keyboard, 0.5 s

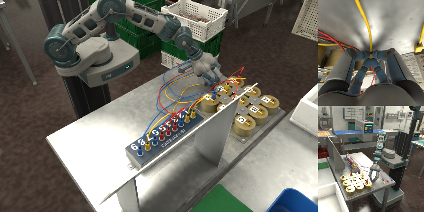R 250 688 848, 60 80 -3, 60 -42 68, 8, tips 0 -18 158, 18 0 159, 0 9 155, -9 0 155. Base. Camera 717, 0 71 71, 100 1 0

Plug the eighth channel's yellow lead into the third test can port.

> a16 r56 i5 e7 x8 thumb 0 -6 4 index 8 0 6 middle 0 8 5 ring -8 0 5
